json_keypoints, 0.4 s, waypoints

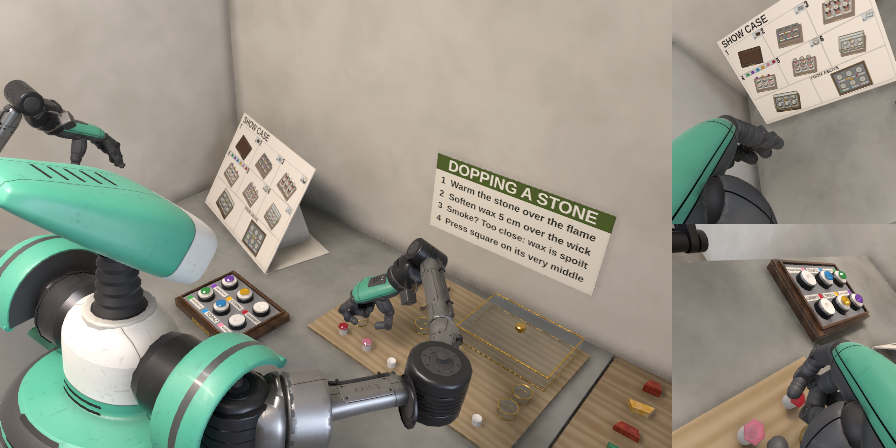R 515 -132 68, -1 2 -100, -37 93 2, 20, tips 17 23 107, 17 72 108, 7 44 74, -10 40 66, -22 39 59. L 331 462 325, 0 0 -100, -100 0 0, 96, tips 15 12 123, 21 -106 124, 4 -106 125, -13 -107 122, -28 -104 102. Base. Camera -309 -637 932, 69 49 -53, 59 -81 1
{"right": {"points": [515.5, -134.1, 187.8, 522.1, -150.2, 67.4, 507.2, -113.0, 68.3], "thumb": [16.6, 22.6, 106.8], "index": [16.7, 71.8, 107.7], "middle": [6.5, 43.6, 74.3], "ring": [-10.1, 40.4, 65.8], "little": [-21.6, 38.7, 59.2]}, "left": {"points": [331.2, 462.0, 444.6, 273.2, 462.0, 324.6, 389.2, 461.9, 324.6], "thumb": [15.0, 12.0, 123.1], "index": [21.1, -105.7, 124.2], "middle": [4.0, -106.2, 125.3], "ring": [-12.6, -106.9, 121.5], "little": [-28.2, -104.4, 102.2]}, "base": [0.0, 0.0, 0.000]}

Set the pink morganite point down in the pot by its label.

{"right": {"points": [516.6, -136.8, 164.8, 523.3, -153.4, 44.5, 508.4, -116.3, 45.2], "thumb": [16.6, 22.7, 106.8], "index": [16.7, 71.9, 107.6], "middle": [6.5, 43.6, 74.4], "ring": [-10.1, 40.4, 65.4], "little": [-21.0, 38.3, 58.6]}, "left": {"points": [331.4, 462.8, 444.7, 273.4, 462.7, 324.7, 389.4, 462.6, 324.7]}, "base": [0.0, -0.1, 0.000]}
